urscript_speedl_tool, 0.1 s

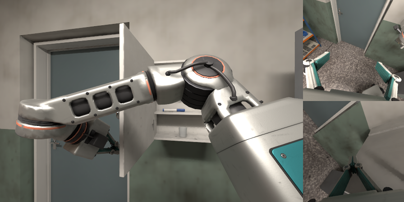R -112 181 448, 41 56 72, 35 -83 44, 0. L -464 33 54, -13 62 77, 99 7 10, 144. Camera 1480, 0 0 100, 100 0 0

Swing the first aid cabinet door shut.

speedl(in_tool([-0.114, 0.034, 0.032, 0.04, 0.09, 0.15]), a=5) # right
rq_move(255) # right
speedl(in_tool([0.000, 0.000, 0.000, 0.00, 0.00, 0.00]), a=5) # left
rq_move(0) # left
